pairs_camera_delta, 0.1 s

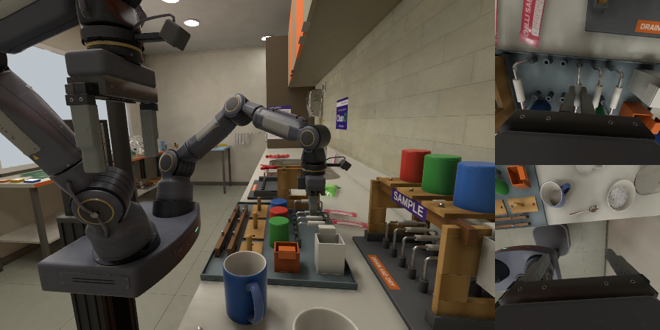R -165 -14 322, 3 98 18, -13 18 -98, 110. L 191 143 682, 3 98 18, -14 18 -97, 11. Base. Camera 341, -3 -98 -18

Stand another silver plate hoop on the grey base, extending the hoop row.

R: rotation rx=-0.1 ry=+0.0 rz=-0.1 | L: position x=-1 y=-40 z=-7 rotation rx=-0.1 ry=+0.0 rz=-0.2 grip=-11
